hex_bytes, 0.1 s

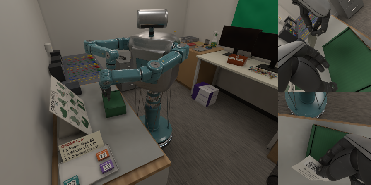R -249 506 940, -73 68 13, 65 74 -18, 0, tips 15 39 124, 22 49 125, 4 50 125. L -217 543 804, 0 100 1, 47 0 -88, 36, tips 15 -21 124, 21 -72 125, 4 -73 125. Base. Camera 1493, -1 54 84, 100 1 0

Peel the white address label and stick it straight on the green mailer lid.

7C886B7B3824744776FFF800800800800800800800800800800800800800800800A05800800800800800800800800800800800800
